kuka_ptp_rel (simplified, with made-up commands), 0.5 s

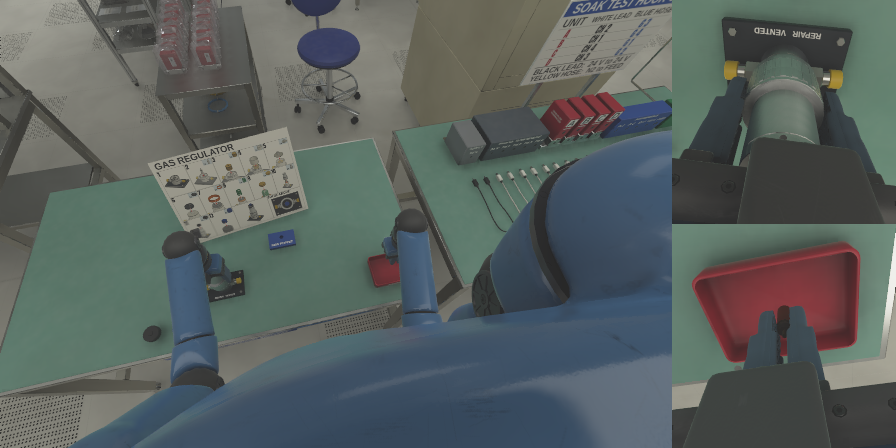R joints 24 -11 105 0 -94 -14, 342 -329 71, 0 1 -100, -17 -99 0, 11. L joints -3 8 86 0 -94 168, 488 194 81, 0 0 -100, 27 96 0, 58. Torso joints 828. Base. Camera 91 -26 916, 45 -19 -87, -39 -92 0

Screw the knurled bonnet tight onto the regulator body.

R: PTP_REL {A1 -0.02, A2 0.04, A3 -0.05, A4 -0.01, A5 0.00, A6 0.02}
R: GRIP(0.0)
L: PTP_REL {A1 -0.05, A2 0.08, A3 -0.32, A4 -0.10, A5 0.18, A6 -34.03}
L: GRIP(47.7)
